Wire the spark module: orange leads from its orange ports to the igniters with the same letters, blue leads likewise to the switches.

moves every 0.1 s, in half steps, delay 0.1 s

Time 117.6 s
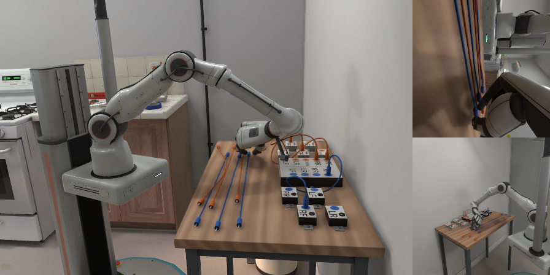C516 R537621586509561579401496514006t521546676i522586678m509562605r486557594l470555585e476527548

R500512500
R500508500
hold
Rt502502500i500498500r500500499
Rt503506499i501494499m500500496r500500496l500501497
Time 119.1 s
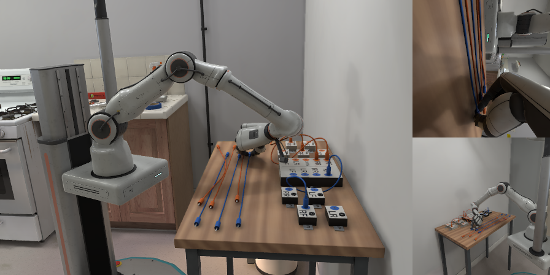C516 R536622586509561579401496514000t521554674i523581677m510562593r486559582l469558574e476528548

R496486500497498497500t502512497i502487496m500501497r499502498
R495466498494496496500
R500442496487488490500t502509497i501490497m499502498r500502499
R505430491481482484500t502507498i501492498
R509426486476478482500t502508497i502491497
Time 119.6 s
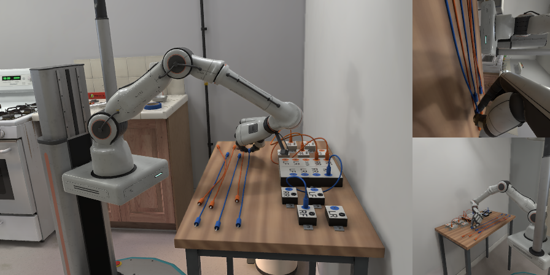C516 R537614585508566575400502508000t521554675i523581677m509563589r486561580l469559573e471521550

R512430480474476483500t502510496i502489496
R514434475474478483500t502510497
R517438472475478480500t501512497i501489497
R520442464475478480500
R522452459476476482500
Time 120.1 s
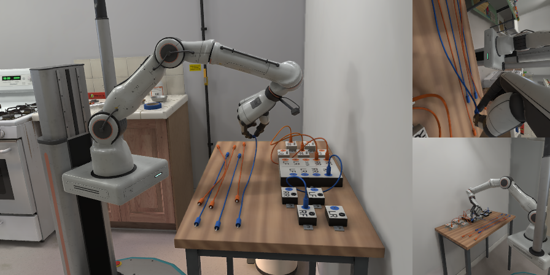C516 R541597578507581559403520485000t521554675i523581677m509564588r486561580l469559573e465514555

R526464453476476482500t502512496i502487495
R529474450476478482500
R531480447473478481500
R530488445473478481500
R531492442475478480500
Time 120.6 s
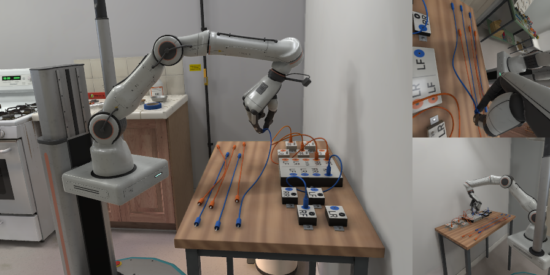C516 R549590563511591541413529459000t521554675i523581677m509564588r486561580l469559573e464513557

R531496442475480480500
R529498443472480479500
R529498443472478479500
R529496443474478478500
R529498443475478480500
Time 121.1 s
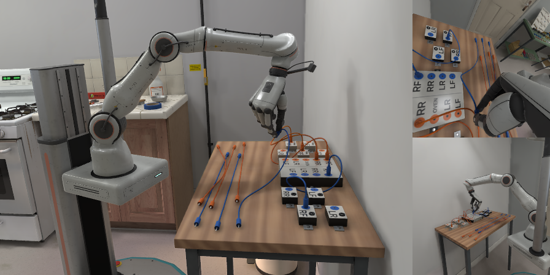C516 R558590547521595522430531435000t521554675i523581677m509564588r486561580l469559573e460510558

R529498443473478481500
R529500443472480479500
R526500442474480478500
R526504442474478478500
R526508442474478478500
